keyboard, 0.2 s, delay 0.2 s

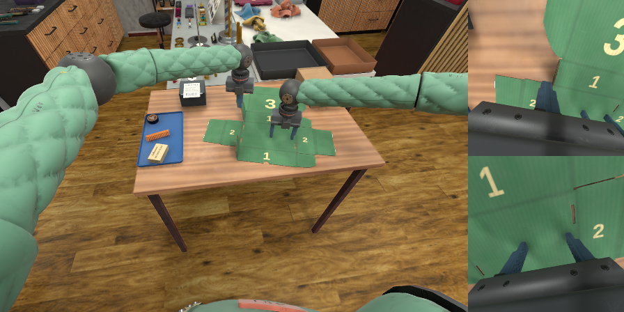R 201 651 650, 0 100 0, 99 0 -15, 76. L 25 591 781, 0 100 0, 99 0 -15, 0. Head -5 50. Camera 666, 0 77 64, 100 0 0

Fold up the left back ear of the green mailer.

R> a1 L> d20 f11 s3
